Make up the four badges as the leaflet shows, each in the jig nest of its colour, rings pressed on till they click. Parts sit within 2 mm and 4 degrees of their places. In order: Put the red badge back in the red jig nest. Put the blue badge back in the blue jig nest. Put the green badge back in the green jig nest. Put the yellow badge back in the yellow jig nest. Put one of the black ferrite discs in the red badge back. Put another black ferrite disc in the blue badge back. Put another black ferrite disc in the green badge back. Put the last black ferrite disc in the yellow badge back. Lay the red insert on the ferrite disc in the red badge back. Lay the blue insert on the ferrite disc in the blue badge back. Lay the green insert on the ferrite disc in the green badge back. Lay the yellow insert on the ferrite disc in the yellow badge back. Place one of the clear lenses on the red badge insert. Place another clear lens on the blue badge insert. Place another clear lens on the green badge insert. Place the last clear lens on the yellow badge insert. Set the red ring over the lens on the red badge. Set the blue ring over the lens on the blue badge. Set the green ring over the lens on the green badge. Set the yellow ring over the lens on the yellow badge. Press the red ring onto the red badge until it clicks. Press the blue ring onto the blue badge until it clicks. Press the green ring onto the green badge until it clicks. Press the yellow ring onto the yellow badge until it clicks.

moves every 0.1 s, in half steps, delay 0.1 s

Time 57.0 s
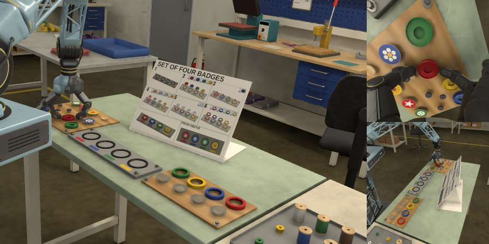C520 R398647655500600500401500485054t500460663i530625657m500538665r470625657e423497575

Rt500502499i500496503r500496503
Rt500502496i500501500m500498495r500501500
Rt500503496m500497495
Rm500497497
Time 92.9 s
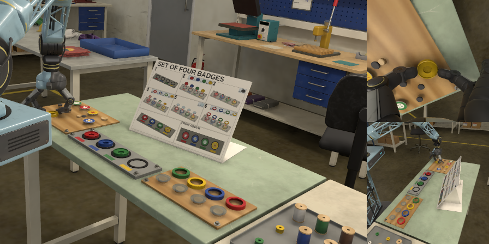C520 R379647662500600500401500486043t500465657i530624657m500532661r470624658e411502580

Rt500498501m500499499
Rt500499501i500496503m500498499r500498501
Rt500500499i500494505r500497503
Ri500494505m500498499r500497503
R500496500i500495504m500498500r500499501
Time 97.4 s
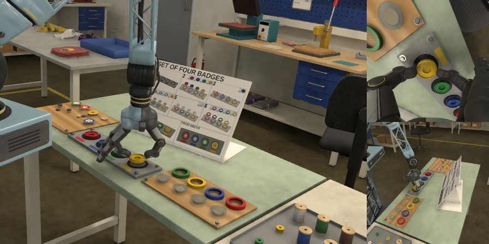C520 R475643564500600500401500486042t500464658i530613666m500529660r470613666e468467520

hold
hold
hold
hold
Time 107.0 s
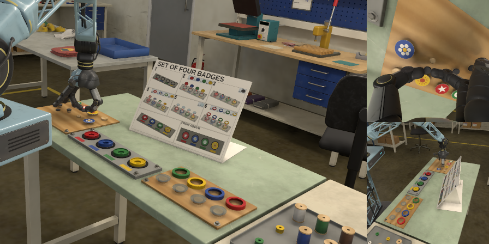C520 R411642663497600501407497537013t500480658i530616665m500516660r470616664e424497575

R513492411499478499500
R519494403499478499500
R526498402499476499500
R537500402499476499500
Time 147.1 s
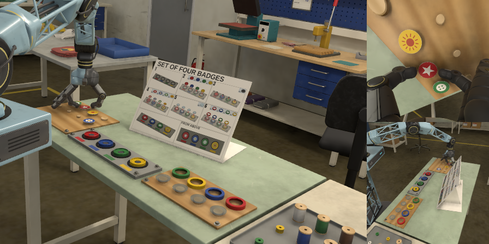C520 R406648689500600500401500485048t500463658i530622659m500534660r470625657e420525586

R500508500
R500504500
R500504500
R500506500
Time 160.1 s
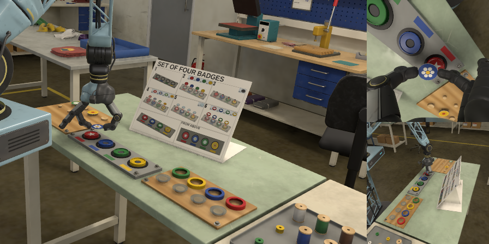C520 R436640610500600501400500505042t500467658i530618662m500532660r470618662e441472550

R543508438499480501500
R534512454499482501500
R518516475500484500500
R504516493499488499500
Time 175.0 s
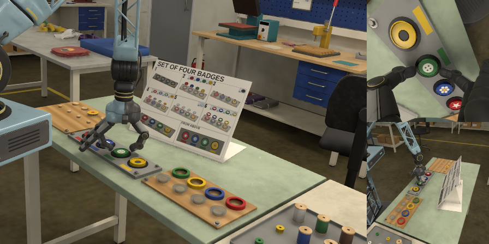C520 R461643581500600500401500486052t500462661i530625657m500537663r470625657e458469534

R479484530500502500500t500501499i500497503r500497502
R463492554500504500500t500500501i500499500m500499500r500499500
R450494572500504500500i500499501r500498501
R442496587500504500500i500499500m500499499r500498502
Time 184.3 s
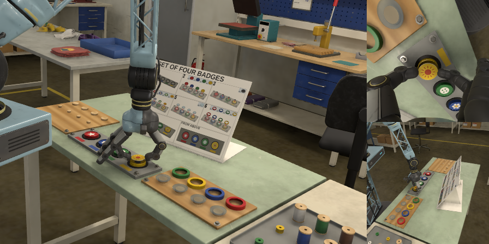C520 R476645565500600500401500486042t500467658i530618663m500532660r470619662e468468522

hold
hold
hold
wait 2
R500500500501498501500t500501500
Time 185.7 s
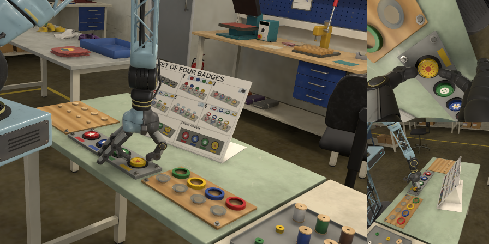C520 R477645565500600500401500485049t500464659i530618663m500536662r470619661e468468521

Ri500505496r500504497
Rt500499501i500504497r500503497
Rt500499501
hold
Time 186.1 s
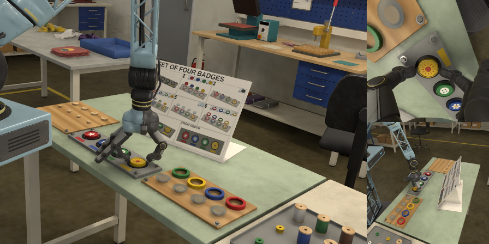C520 R477645565500600500401500485052t500461661i530623658m500537663r470624657e468468521

Rr500501499
Ri500502498
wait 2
R500486500
R500474500
R500464500
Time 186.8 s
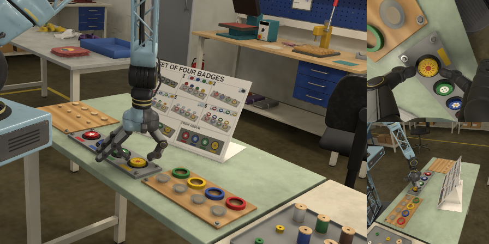C520 R477643565500600500401500485053t500461661i530623659m500537663r470624657e468468521

R500462500
R500470500
R499484499
R500494500
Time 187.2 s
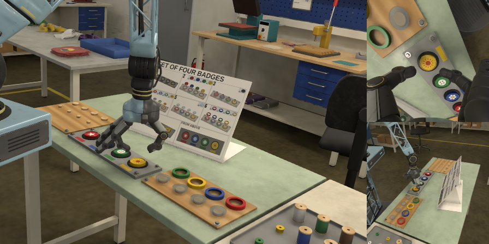C520 R476636565500600500401500485053t500461661i530623659m500537663r470624657e466463515

hold
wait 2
Rt500498503m500502502
Rt500486511m500514510
Rt500470516m500533515
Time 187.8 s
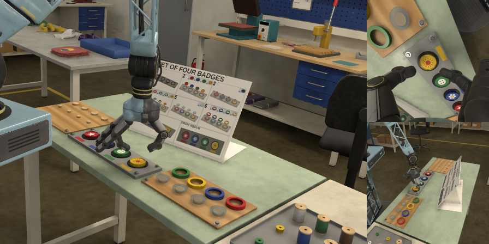C520 R476636565500600500401500485061t500457665i530623659m500542667r470624657e466463514

Rt500458513m500542512
Rt500463505m500535504
Rt500475499m500520499
Rt500488498
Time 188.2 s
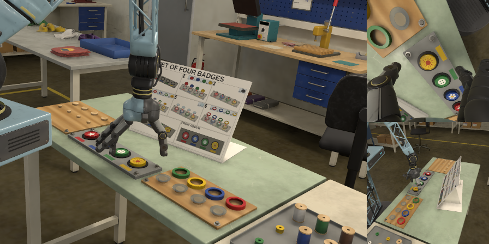C520 R476636565500600500401500485152t500412677i530623659m500588678r470624657e466463514

Rm500503500
hold
R501498499500502500500t500503499i500502498m500495500
R506500495500504500500t500507500m500491500
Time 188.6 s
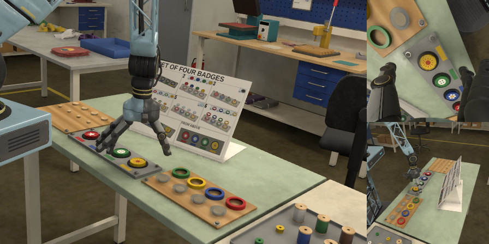C520 R477636565500600500401500486152t500409676i530623659m500589678r470624657e466462514

R510500488500506500500t500509500m500490500
R515500481500508500500t500509500m500490500
R522500474500510500500t500509499m500490499
R529500467500510500500t500508499m500490499
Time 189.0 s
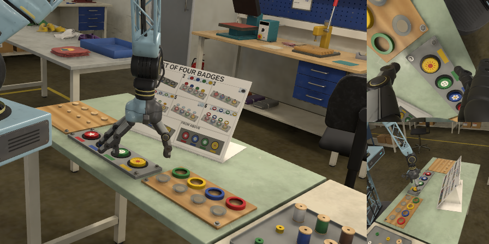C520 R479636562500600500400500491134t500419677i530622660m500576679r470624657e467462513

R535500459500510500500t500507500m500490500
R540500455500512500500t500507500m500490500
R541500453500512500500t500507499m500489500
R541502453500512500500t500508499m500489500
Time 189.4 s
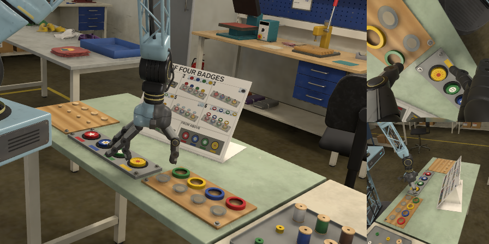C520 R488636552500600500400500500110t500429676i530622660m500562678r470624657e471462505

R537504457500512500500t500508499m500489500
R529506464500512500500t500508500m500489500
R524508472500512500500t500509500m500489500
R519508479500512500500t500510500m500488500
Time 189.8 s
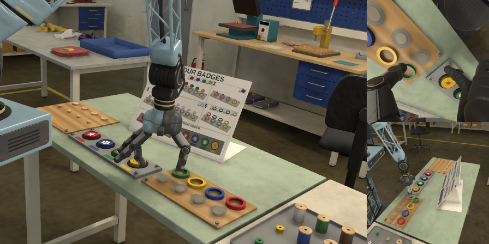C520 R495637544500600500400500509087t500438676i530622660m500548678r470624657e474463499

R513508485499512499500t500510500m500489500
R509506489499512499500t500509500m500495500
R506506495500510500500t500509500m500496500
R504504496500508500500t500510500
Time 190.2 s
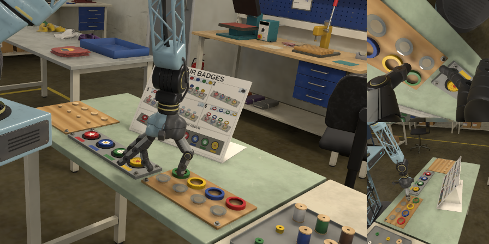C520 R497638541500600500402500517069t500447676i530622660m500539678r470624657e475463500

R501504499500508500500t500511500
R500502500500508500500t500501500i500502498m500497500r500500501
R500502500500506500500t500499500i500501499m500497500r500498502
R501502499t500502500i500503497m500499500r500500501
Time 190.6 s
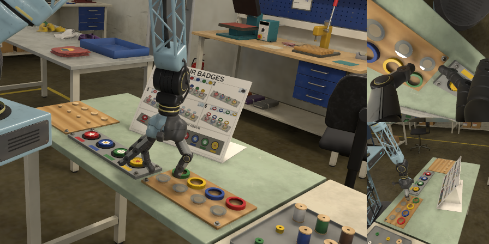C520 R498639541500600500403500523058t500455676i530621660m500537678r470625657e475464500

Rt500505500m500501500
hold
Rt500501500m500501500
Rt500501500i500502498m500498500r500498502
Rt500501500i500504496m500501500r500501500
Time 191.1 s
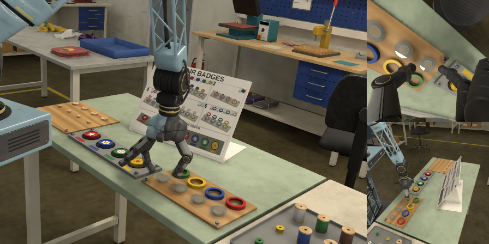C520 R498639541500600500403500524055t500458676i530621660m500537678r470624657e475464500

R499502499t500502500i500504497m500498500r500499500
R500506500t500502500i500503497m500501500r500501499
R500508500i500504496r500502498
R500508500
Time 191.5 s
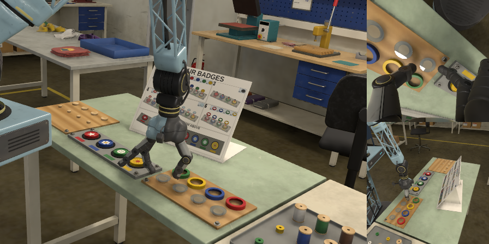C520 R498641541500600500403500524053t500460676i530623658m500536678r470622659e475465501

R500508500
R500508500
R500510500
R500508500
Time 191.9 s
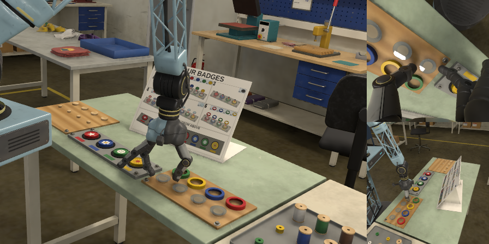C520 R498643541500600500403500523053t500460676i530625657m500537678r470623659e476466502

R500508500
R500506500
R500506500
R500506500
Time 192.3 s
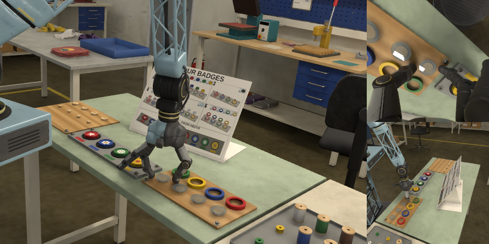C520 R498644541500600500403500524053t500460676i530625657m500537678r470623659e477467503

R500500500
hold
hold
hold
hold
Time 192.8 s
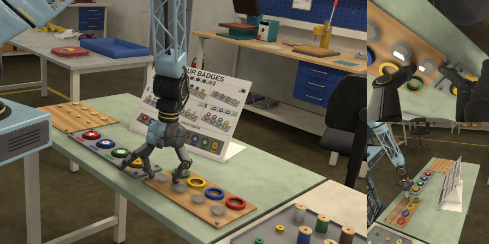C520 R498644541500600500403500524053t500460676i530625657m500537678r470623659e477467503

hold
Rr500502498
Rt500504500m500496500
Rt500505500m500495500
hold
Rt500505500m500495500
Rt500505500m500495500
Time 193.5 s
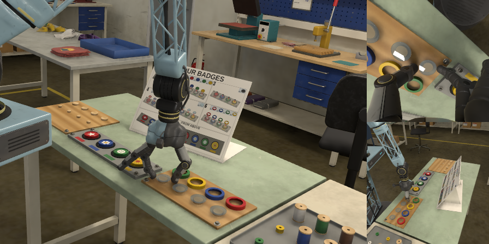C520 R498644541500600500403500524043t500465676i530625657m500531678r470622660e477467503

Rt500505500
Rt500501499i500498502m500497499r500502498
Ri500495505r500499500
R500496500i500494505r500499501
R500488500i500495504
R499480499
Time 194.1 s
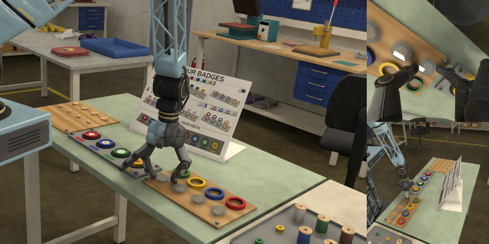C520 R498644541500600500403500523042t500465675i530621660m500530678r470618663e477467503

R499478499t500502500i500497502m500499500r500501499
R500484500
hold
R500498500i500499501m500498499r500498501
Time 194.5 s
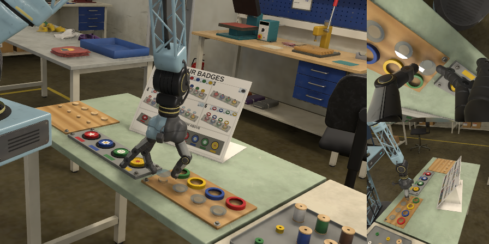C520 R498640541500600500403500523042t500465676i530616664m500531678r470620661e475464500

hold
Rm500497499r500497502
R494496505500498500500
R488490514500496500500
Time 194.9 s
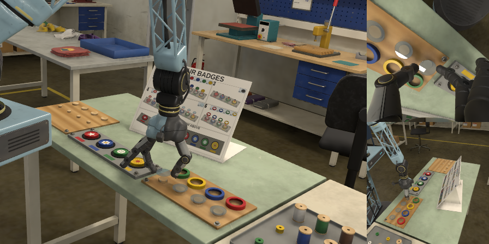C520 R498639541500600500403500523042t500465676i530615664m500531678r470617663e475464500

R472486529500494500500
R455486548500492500500
R440492565499492499500
R430496574499492499500
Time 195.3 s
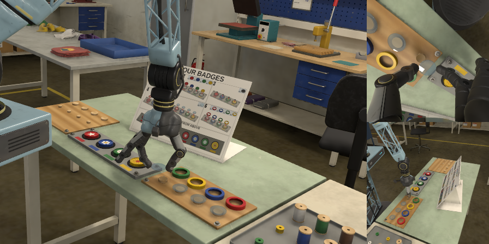C520 R490637549500600500402500519042t500465676i530615664m500531678r470616663e469461507

R425500578500490500500
R425500578501488501500
R425500578500488503500
R425500578499490501500
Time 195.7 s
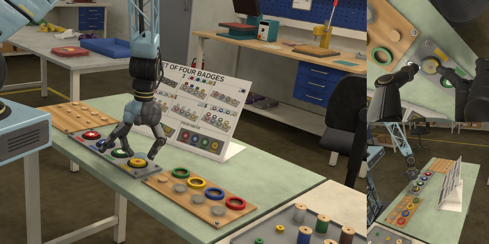C520 R476637564500600500401500512042t500465676i530615664m500531678r470616663e463462517

R425500578500490500500
R427498577501488499500
R427498577501488501500
R427500580501488501500
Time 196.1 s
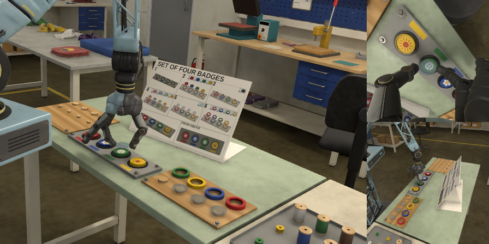C520 R458636583500600500400500502042t500465676i530615664m500531678r470616664e453464532

R427500580500490500500
R425500578500490500500
R427500577503490500500
R431502573503490500500
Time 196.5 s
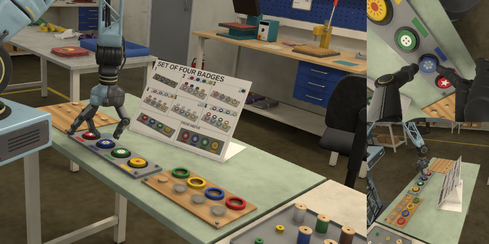C520 R441637600500600500400500495042t500465676i530615664m500531678r470616664e446468543

R440506562500490500500
R455508548500492500500
R474514530501492501500
R490516512501494501500
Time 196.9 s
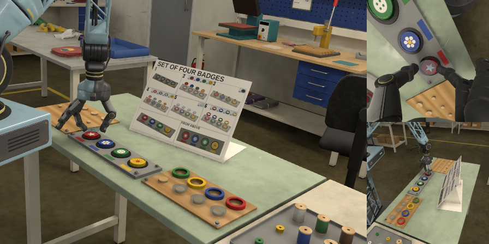C520 R430638613500600500401500488042t500465676i530615664m500531678r470616664e441472550

R497514503503496500500
R500510500
R500504500500500500500
hold
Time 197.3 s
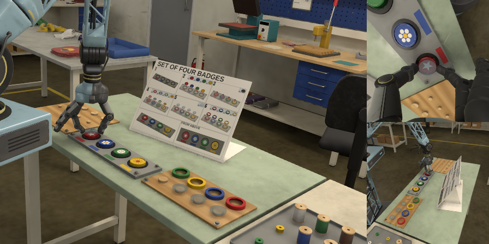C520 R429641614500600501401500485042t500465676i530615664m500531678r470616664e441474552

hold
hold
Rm500498500
Rt500501500m500499500
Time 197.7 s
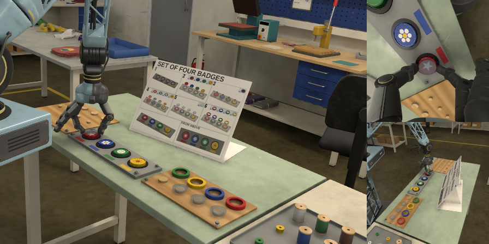C520 R429641614500600500401500485042t500465676i530615664m500531678r470616664e441474552

Rt500499500m500501500
hold
Rt500498500m500501500
Rt500498500m500501500
